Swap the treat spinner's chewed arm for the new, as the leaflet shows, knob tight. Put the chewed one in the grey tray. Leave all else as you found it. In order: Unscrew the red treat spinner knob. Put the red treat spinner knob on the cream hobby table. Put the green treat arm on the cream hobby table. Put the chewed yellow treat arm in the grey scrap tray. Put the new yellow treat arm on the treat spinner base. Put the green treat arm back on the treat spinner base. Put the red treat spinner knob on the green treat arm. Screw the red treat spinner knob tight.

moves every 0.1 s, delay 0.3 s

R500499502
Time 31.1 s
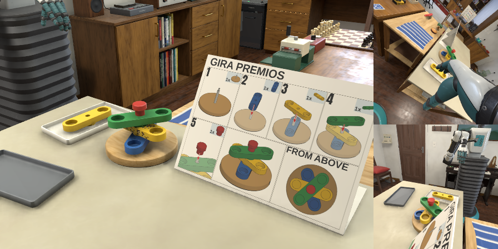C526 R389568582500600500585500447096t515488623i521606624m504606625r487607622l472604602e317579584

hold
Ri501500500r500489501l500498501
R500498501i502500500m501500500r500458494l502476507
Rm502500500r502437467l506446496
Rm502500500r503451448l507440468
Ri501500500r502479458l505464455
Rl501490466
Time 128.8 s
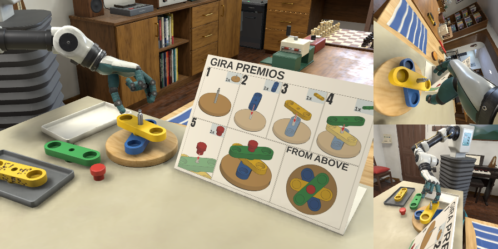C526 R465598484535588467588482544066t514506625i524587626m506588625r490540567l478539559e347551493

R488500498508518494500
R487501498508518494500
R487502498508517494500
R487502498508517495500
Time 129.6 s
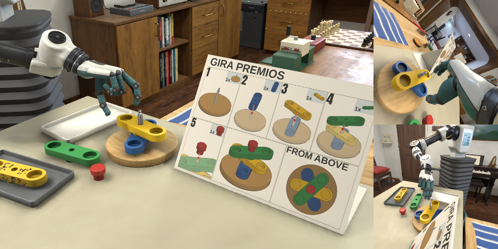C526 R455600482533590470593464493066t514506625i524587626m506588625r490540567l478539559e339546491

R486504497508518495500
R486505497508518495500
R486505498508517495500
R486505498507517495500
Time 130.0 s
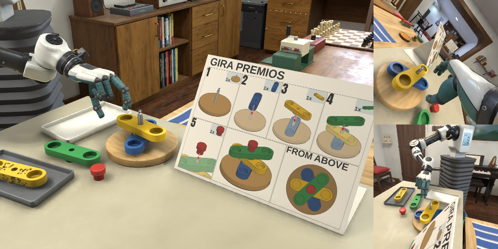C526 R449602481533590473583458464066t514506625i524587626m506588625r490540567l478539559e336547491

R486505498507517495500
R486505498507517495500
R486505498508517495500
R487505498508517495500
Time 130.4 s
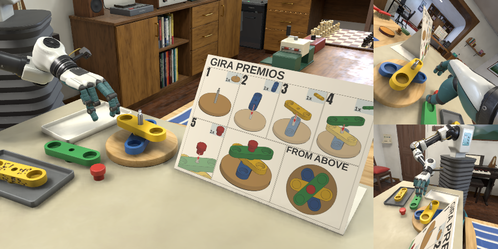C526 R443605480534591475568458440066t514506625i524587626m506588625r490540567l478539559e333552494

R487505498508517495500
R487505498507517495500
R486506498507517495500
R487506498507517495500
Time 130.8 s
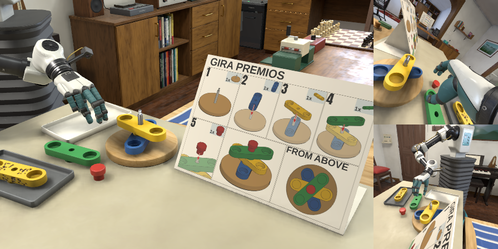C526 R438607479534591476551461424066t514506625i524587626m506588625r490540567l478539559e331557497

R487506497508517495500
R488506498508518495500
R488505498507517495500
R488506498507517495500
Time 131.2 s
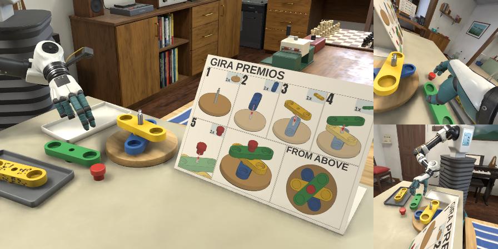C526 R433610478536591478529467410066t514506625i524587626m506588625r490540567l478539559e329562501

R489505498508517495500
R489505499508518495500
R490504499507517495500
R491505499507517495500
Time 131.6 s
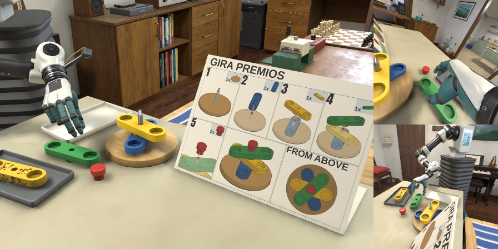C526 R427613476538590479500477403066t514506625i524587626m506588625r490540567l478539559e329565503

R492504499508517495500
R493503499508517495500
R494501499507516496500
R496500500506513496500
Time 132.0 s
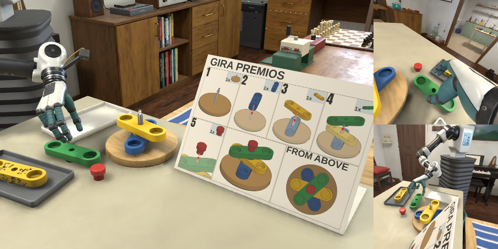C526 R423615476539590480475489404066t515506625i524587626m506588625r490540567l478539559e331567505

R498500500504510497500
R500499501502505499500
hold
hold
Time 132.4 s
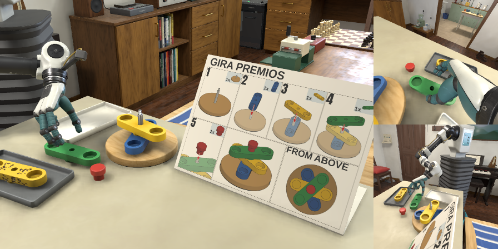C526 R422616475541589480458499409066t514506625i524587626m506588625r490540567l478539559e333567504

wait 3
R501499501
hold
R501498501
R501498501
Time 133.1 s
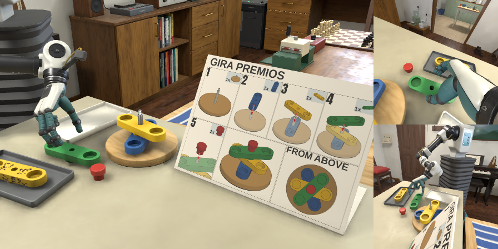C526 R422616475540589480456500410066t514506625i524587626m506588625r490540567l478539559e333567505

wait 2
R500508501m500499500
R500517501t501505500i500498500m500497500r500500498l500500499
R499522501t500502500m500498500r500500499l501500500
R500520501500499499500t501507500i500496500m500496499r500500499
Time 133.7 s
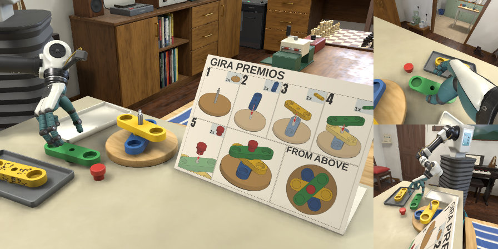C526 R422616475541589480456500410066t515506625i524587626m506588625r490540567l478539559e334568506

R500518501t500499500i500501500m500499500r500500501l500500501
R500515501i500501500m500501500
R500509501i500501500
Rm500501500
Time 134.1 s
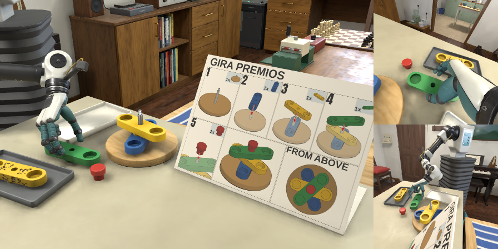C526 R422626475541589480457500410058t515511625i524584626m506584625r490540566l479539559e333574512

hold
Rt500505500i500495500m500494500
Rt500511500i500489500m500488500
Rt500511500i500489500m500488500
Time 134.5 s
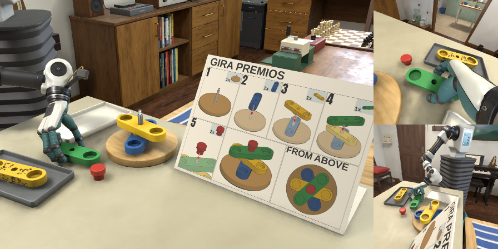C526 R422629475541589480457500410062t515508625i524586626m506585625r490540566l478539560e333576514

Rt500510500i500489500m500493500
Rt500502499i500498499m500498499
Rt501512498i499496499m500495498r500500498l501500498
Rt502522496i499492498m499491497r500500497
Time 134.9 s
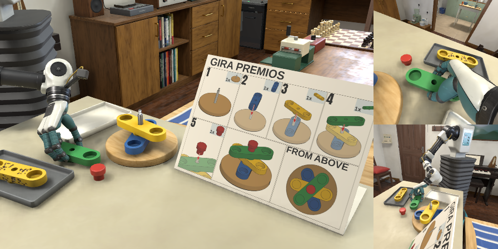C526 R422629475541589480457500410047t515515625i524576626m507576626r490540566l478539560e333576514

R500498501t502524495i499490498m499490497r500500497l501500497
R500496501t502524495i499487498m499487497r500500497
R500486501m500487497r500500497l501500498
R500476501r500500497l500500498
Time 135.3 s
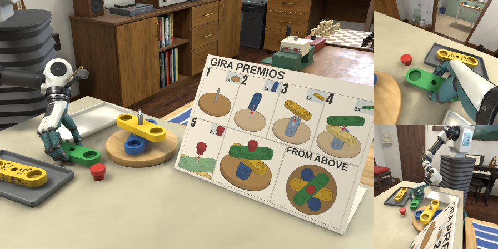C526 R422629475541589480457500410045t515516624i524576625m506576625r490540564l479539558e333576514

R500471501r500500497l500500498
R500473501
R500483501t501524495r500501497l500501498
hold
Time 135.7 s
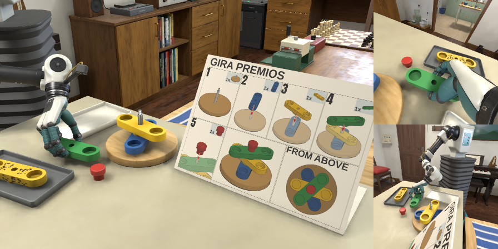C526 R422623475541589480457500410045t515516624i524576626m506575625r490540561l479539555e333571508

hold
Rr500501499l500501498
hold
R502492501500498500500
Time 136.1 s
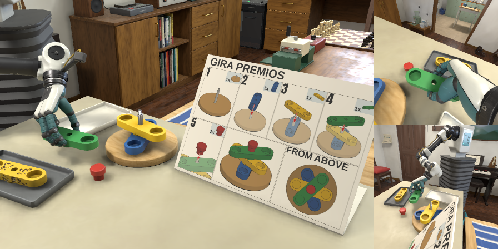C526 R422618475541589480457500410045t515516624i524575626m506575625r490541558l479540552e333568505

R506481502500494500500r499501499
R514470503500489501500
R523464506501485501500
R531463508501483501500
R536466510501482501500
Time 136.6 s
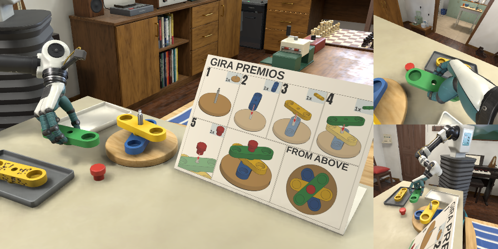C526 R423613475542589482461500408045t515516624i524575626m506575625r490542556l478541551e333560499

R541469511500482500500
R543472511500482500500
R546476511500482500500
R547480512500482500500
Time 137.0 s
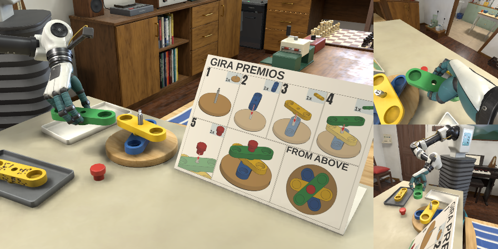C526 R436600478544590494484501401045t515516624i524575626m506575625r490542556l478541551e341549492

R546488513500483499500
R544497513499483499500
R535506511499484499500
R522514507499487499500
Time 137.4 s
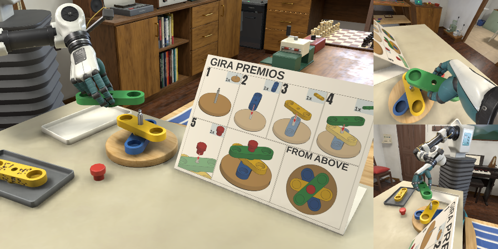C526 R454591483544590505509501400045t515516624i524575626m506575625r490542556l478541551e352564503

R510513503500493499500
R502508502500497499500
hold
hold
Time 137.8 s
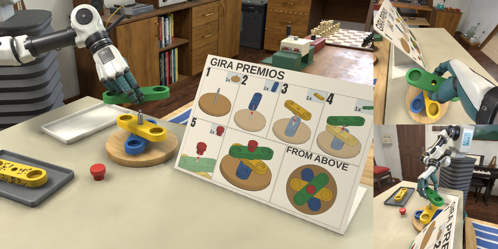C526 R467594487542590514529501404045t515516624i524575626m506575625r490542556l478541551e360570511

hold
hold
hold
R499498500
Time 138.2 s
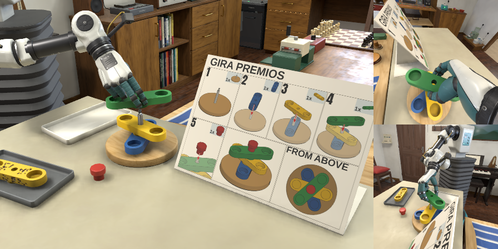C526 R467596487543589514531500405045t515516624i524575626m506575625r490542556l478541551e359571511

hold
hold
R499498501
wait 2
R499499501
R499501501
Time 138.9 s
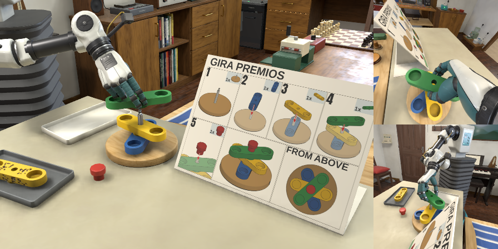C526 R467596487543589514531500405045t515516624i524575626m506575625r490542556l478541551e359570510

R499504502
R499505502500499501500
R499505501
R499504501
R499504501
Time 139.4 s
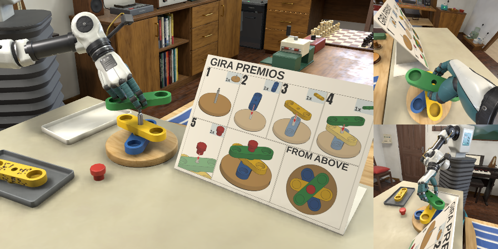C526 R467597487543589514531500405045t515516624i524575626m506575625r490542556l478541551e359571511

R499504501
R499504501
R499504501
R499504501
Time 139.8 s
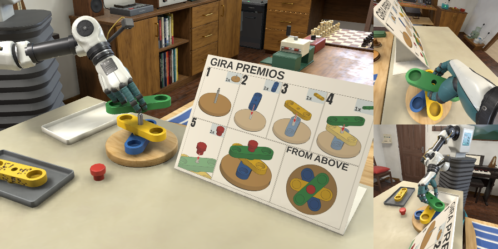C526 R467600487542590515531501405045t515516624i524575626m506575625r490542556l478541551e359572512

R500504501
R500504501
R499505501
R499508501t503524495r500501499
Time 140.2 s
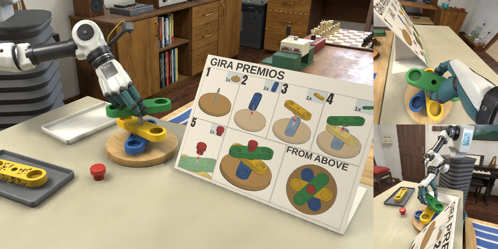C526 R467602487542590514531501405045t515516624i524575626m506575625r490542556l478541551e359573513

R500499501500500500500
hold
hold
hold
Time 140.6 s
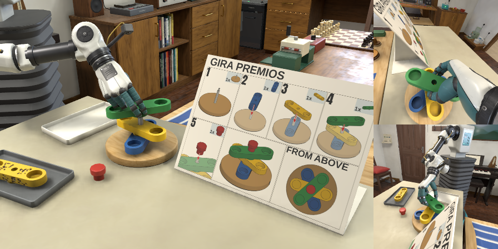C526 R467603487543589514532500405045t516516624i524575625m507575625r490542556l478541551e358573513

hold
hold
hold
Rt500524495
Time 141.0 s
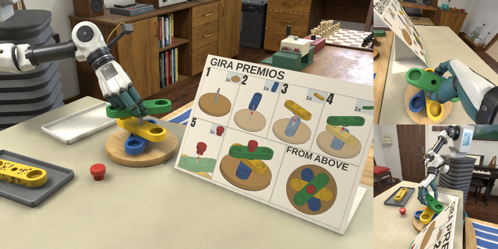C526 R467602487542589514532500405045t516516625i524575626m507575625r490543556l478541551e358573513

hold
R501498502
hold
R500497501
R499496499
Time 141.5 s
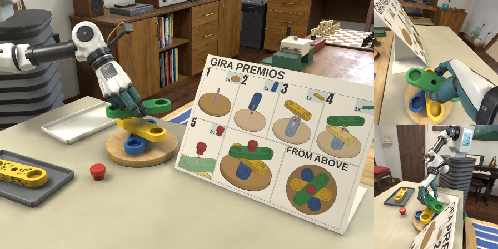C526 R467602487542589514532500405045t515516624i524575626m507575625r490543556l478541551e358573513

R498497499
R498498500
R499499501
R500499501
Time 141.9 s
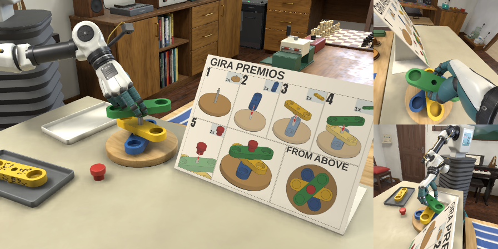C526 R467602486542589514532500405045t515516624i524575626m507575626r490543556l478541551e358573512

R500500501
R499501501
hold
R500501501
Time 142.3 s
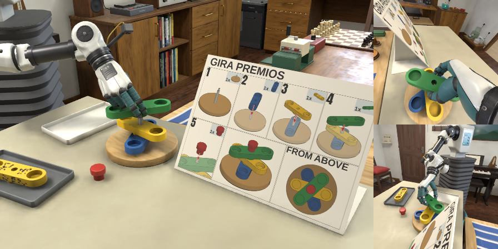C526 R467602486542589514532500405045t515516624i524575626m507575626r490543556l478541551e358573513

R500500502
R499499502
R498499502
R499498503
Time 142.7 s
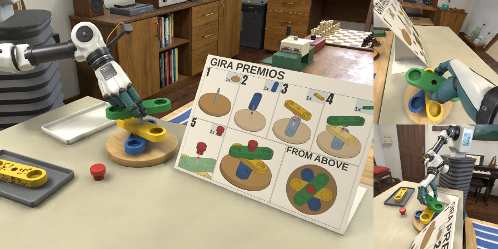C526 R467602486543589514532500405045t515516624i524575626m507575625r490543556l478541551e358573513

R501497504
R499498502
R499499500
hold
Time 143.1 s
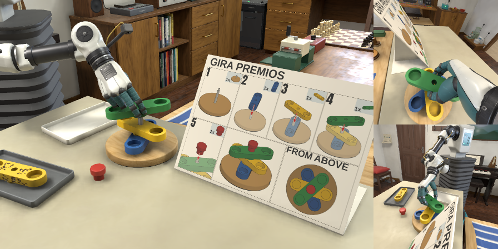C526 R467602487542589514532500405045t515516624i524575626m507575626r490543556l478541551e358573513

R499500500
hold
hold
R501499500
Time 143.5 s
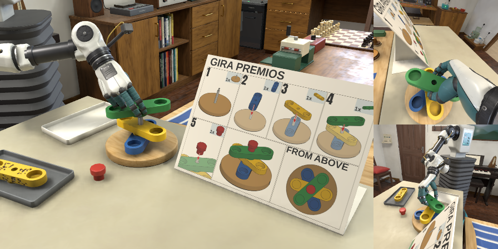C526 R467602487542589514532500405045t515516624i524575626m507575626r490543556l478541551e358573513

R502499501
hold
R501497500
R502497500
